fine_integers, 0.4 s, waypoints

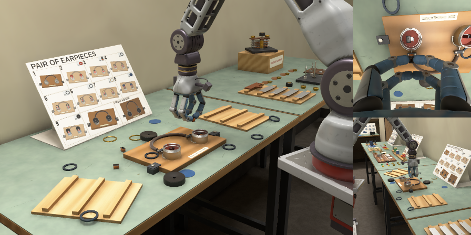R 395 -496 902, 0 -1 -100, 95 30 0, 7, tips 18 -12 131, 18 10 131, -18 7 129, -18 -6 130. Camera 1047 502 1336, -49 -80 -34, -85 53 -2
39501,-49567,90183,18557,25302,-132,656,1845,-1240,13083,1842,1016,13074,-1842,673,12935,-1842,-621,12960

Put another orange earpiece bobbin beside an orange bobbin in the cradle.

39457,-47703,89978,18215,25638,-13,0,1845,-1050,12982,1842,614,12888,-1842,467,12810,-1842,-381,12825
